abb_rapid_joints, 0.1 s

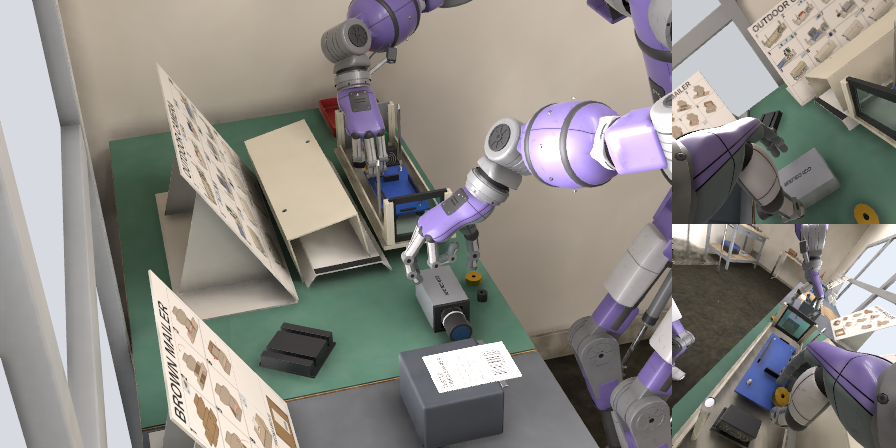R joints 93 49 -80 86 109 -63 -59, 505 -157 38, 0 0 -100, 5 100 0, 30, tips 15 24 124, 24 69 125, 6 69 126, -10 40 66. L joints 120 57 -120 121 41 -58 84, 488 195 42, 0 0 -100, -100 1 0, 70, tips 15 -4 125, 24 -89 126, 7 -90 125, -10 -41 66. Torso joints 462. Base. Camera 900 1457 959, -17 -83 -53, -97 23 -6
T_ROB_R: MoveAbsJ [92.7,49.0,-79.6,86.3,108.9,-63.2,-59.4], vmax, fine, tool0;
T_ROB_R: g_MoveTo 29.9;
T_ROB_R: Set_thumb [15.0,24.2,123.9];
T_ROB_R: Set_index [24.1,69.1,125.3];
T_ROB_R: Set_middle [6.4,69.1,125.7];
T_ROB_R: Set_ring [-9.9,40.1,65.8];
T_ROB_L: MoveAbsJ [120.1,56.7,-119.9,121.5,40.9,-57.6,84.0], vmax, fine, tool0;
T_ROB_L: g_MoveTo 70.5;
T_ROB_L: Set_thumb [14.8,-4.0,124.6];
T_ROB_L: Set_index [23.7,-89.0,125.7];
T_ROB_L: Set_middle [6.6,-89.9,125.3];
T_ROB_L: Set_ring [-10.0,-40.6,66.3];
Set_torso [462.2];
Set_base [0.0,0.0,0.0];

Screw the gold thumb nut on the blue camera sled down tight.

T_ROB_R: MoveAbsJ [95.2,39.3,-80.1,71.4,114.8,-82.2,-87.7], vmax, fine, tool0;
T_ROB_R: g_MoveTo 30.4;
T_ROB_R: Set_thumb [15.1,23.5,124.4];
T_ROB_R: Set_index [24.0,68.4,125.3];
T_ROB_R: Set_middle [6.4,68.5,125.7];
T_ROB_R: Set_ring [-9.9,40.1,65.9];
T_ROB_L: MoveAbsJ [120.2,56.8,-119.9,121.5,41.0,-57.5,84.0], vmax, fine, tool0;
T_ROB_L: Set_thumb [14.6,-3.9,124.6];
T_ROB_L: Set_index [23.6,-88.8,125.7];
T_ROB_L: Set_ring [-9.9,-40.6,66.4];
Set_base [-0.1,-0.1,0.0];
